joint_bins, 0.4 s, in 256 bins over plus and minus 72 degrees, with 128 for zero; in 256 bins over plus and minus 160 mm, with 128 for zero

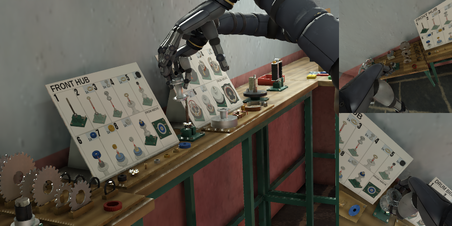R joints 98 57 -88 107 -119 86 -107, 580 -293 1042, 0 0 -100, 92 -39 0, 25, tips 15 24 124, 24 69 125, 6 59 124, -10 42 59, -22 40 54. L joints 99 73 -58 113 85 -98 37, 465 352 1190, 0 0 -100, -100 0 0, 96, tips 15 12 123, 21 -106 124, 4 -106 125, -13 -107 122, -28 -104 102. Torso joints 670. Base. Camera 362 1483 1353, 14 -97 -22, -99 -13 -7

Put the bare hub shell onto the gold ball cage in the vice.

129 140 130 128 131 125 117 27 128 128 128 128 128 128 128 128 128 128 128 128 128 128 128 128 128 128 128 128 128 128 255 128 128 128 128 128 128 128 128 128 128 128 128 128 128 128 128 128 128 128
